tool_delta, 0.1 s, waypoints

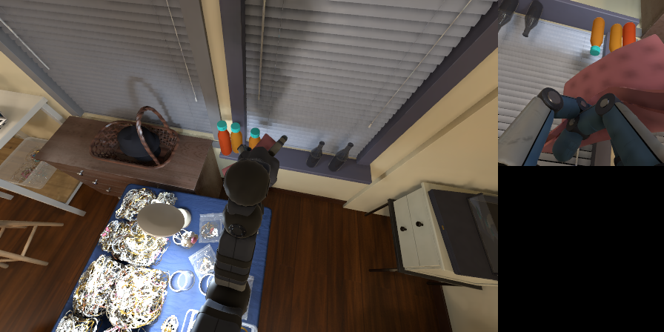R 34 479 273, 15 79 59, -74 -31 60, 18, tips 0 16 123, -21 1 92, -3 50 150, -92 0 144. Base. Camera 1042, 0 87 48, 100 0 0

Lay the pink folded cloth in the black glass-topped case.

R500499500501500500486t500506494i500499502m503479496r500500500 B532485478
